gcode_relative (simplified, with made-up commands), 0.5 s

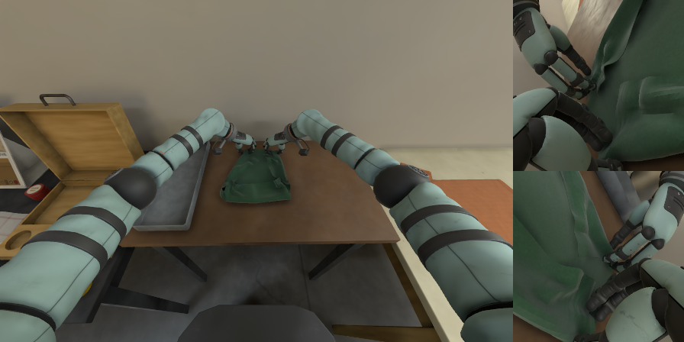R 678 -70 13, 27 0 -96, 18 98 5, 23, tips 11 19 105, 18 55 105, 4 54 105. L 682 40 13, 27 0 -96, -17 98 -5, 18, tips 11 -22 105, 18 -53 105, 4 -53 105. Base. Head 0 39. Camera 163 -1 480, 66 0 -75, 0 -100 0

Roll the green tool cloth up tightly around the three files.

T1 G91 G1 X1.6 Y5.3 Z-0.1 A0.0 B0.0 C0.0 S4.9
T1 M100 (thumb) 0.1 3.5 0.1
T1 M100 (index) -0.1 -6.4 0.4
T1 M100 (middle) 0.0 -8.2 0.4
T2 G91 G1 X1.6 Y-5.1 Z-0.1 A0.0 B0.0 C0.0 S0.0
T2 M100 (thumb) 1.1 -11.8 -3.9
T2 M100 (index) -1.0 7.9 -3.1
T2 M100 (middle) 0.0 6.9 -1.9
